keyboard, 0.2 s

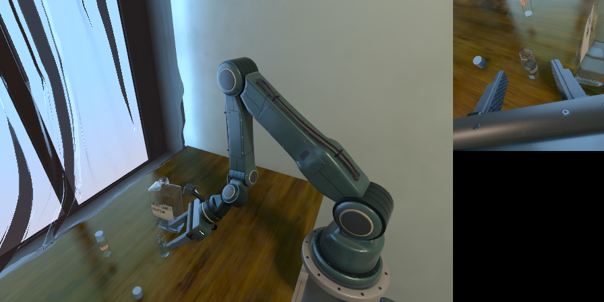R -151 556 468, -79 61 -6, -7 0 100, 63. Camera 1390, 0 51 86, 100 0 0

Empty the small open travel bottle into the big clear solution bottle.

> a21 f25 s1 x3
